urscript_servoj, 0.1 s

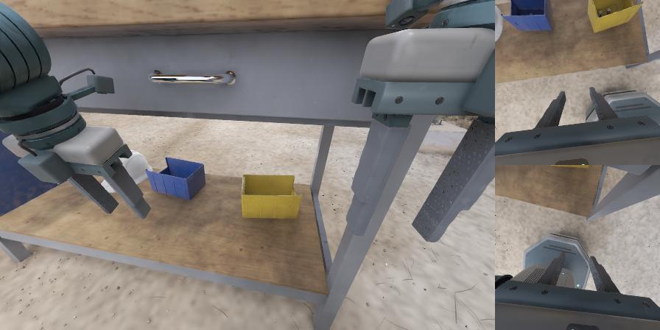R joints 146 33 -91 121 -34 91 -96, 309 -107 425, -1 0 -100, 8 -100 0, 60. L joints 128 63 -77 140 123 -102 82, 355 290 338, 26 0 -96, 0 -100 0, 60. Torso joints 69. Head 11 29. Camera 141 18 575, 86 17 -49, 19 -98 0
servoj([2.5447, 0.5691, -1.5796, 2.1110, -0.5962, 1.5914, -1.6710]) # right
rq_move(135) # right
servoj([2.2426, 1.1036, -1.3427, 2.4465, 2.1514, -1.7881, 1.4329]) # left
rq_move(136) # left
set_torso([0.069])
set_head([0.1905, 0.5081])

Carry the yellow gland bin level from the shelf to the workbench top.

servoj([2.5425, 0.5706, -1.5783, 2.1140, -0.5976, 1.5915, -1.6694]) # right
servoj([2.2418, 1.1040, -1.3430, 2.4495, 2.1507, -1.7860, 1.4348]) # left
set_torso([0.045])
